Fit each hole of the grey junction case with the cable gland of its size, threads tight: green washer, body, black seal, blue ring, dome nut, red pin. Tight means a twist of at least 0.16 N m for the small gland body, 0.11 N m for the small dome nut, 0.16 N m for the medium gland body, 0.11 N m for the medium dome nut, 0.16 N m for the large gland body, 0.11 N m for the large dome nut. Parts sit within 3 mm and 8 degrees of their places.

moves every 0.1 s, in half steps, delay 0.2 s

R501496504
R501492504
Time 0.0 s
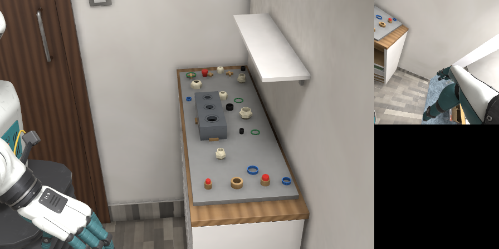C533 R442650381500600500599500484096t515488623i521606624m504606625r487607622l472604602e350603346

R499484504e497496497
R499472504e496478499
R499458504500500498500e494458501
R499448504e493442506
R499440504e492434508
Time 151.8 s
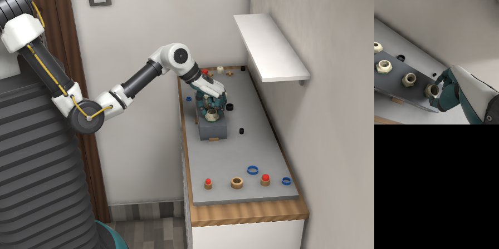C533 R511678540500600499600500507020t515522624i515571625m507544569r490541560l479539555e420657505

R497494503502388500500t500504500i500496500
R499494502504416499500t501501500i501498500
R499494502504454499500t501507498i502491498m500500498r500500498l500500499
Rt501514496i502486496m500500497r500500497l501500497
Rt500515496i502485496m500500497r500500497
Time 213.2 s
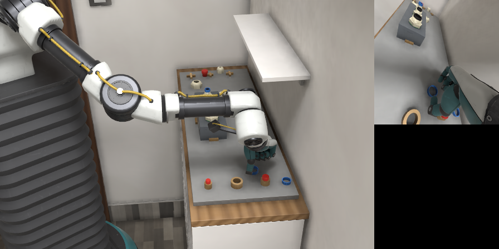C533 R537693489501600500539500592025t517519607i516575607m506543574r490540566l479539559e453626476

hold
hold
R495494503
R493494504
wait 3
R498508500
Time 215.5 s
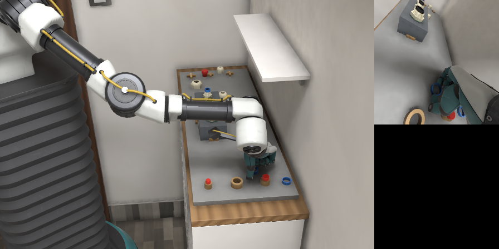C533 R538698489501600500539500592017t517523607i517568608m506543574r490540566l479539559e455627480

R495470503t500504499i501495498m500500497r500500497l501500497
R490446510500504500500m500500497r500500497
R482434527500510502500m500500497l501501498
R472434546503514503500m500500497r500500497l500500498
R465442561503518503500
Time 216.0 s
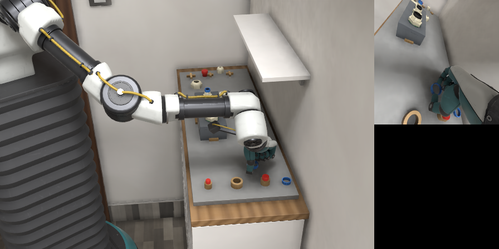C533 R537692490501600500541500591015t517525606i517567608m506544569r490540561l479539555e453627476

R457450582503524505500m500500497r500501498l500501498
R449460600506530507500
R444466612508534506500
R442470612508534506500m500501499r500501499
R443470610508534506500
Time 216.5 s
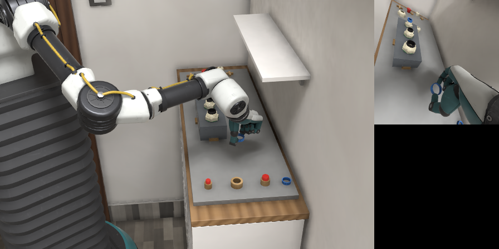C533 R528681508497600502557500582015t517525606i517567608m506544565r490541558l479541553e443624461

R445474607508534506500
R451476600506532507500
R458484586505528505500
R469496563505520503500
R480506537502512501500
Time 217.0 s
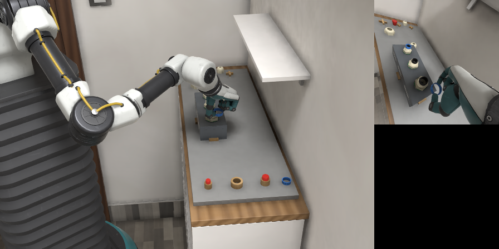C533 R515675533493599509578499563015t517525606i517567608m506545564r490542558l479541552e435635465

R490506517
hold
hold
hold
hold
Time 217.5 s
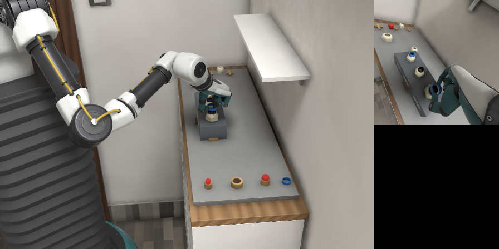C533 R511676540493599511582499557015t517525606i517567608m506545564r490542558l479541552e431645474

R500498502
hold
R500500502
hold
hold
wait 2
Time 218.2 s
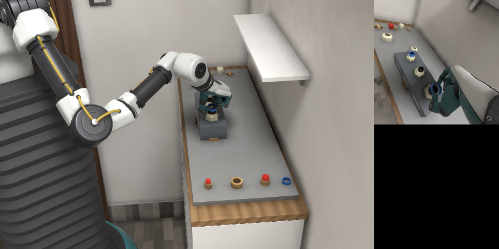C533 R512676540493599511582499557015t517525606i517567608m506545564r490542558l479541552e432645475

R500502502
R500506502
R499508502
R497504505
R495502505495500497500
R497500505490500492500
R497500505485500489500
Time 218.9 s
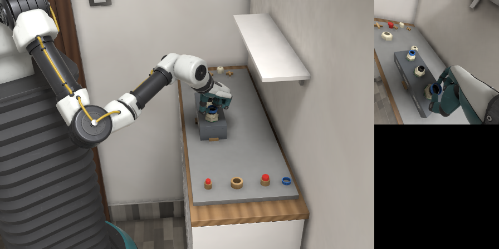C533 R512678540493599511582499557015t517525606i517567608m506545564r490542558l479541552e431646476

R497502503483500488500
R497504503488500491500
R499508502493500496500
R500508500
hold
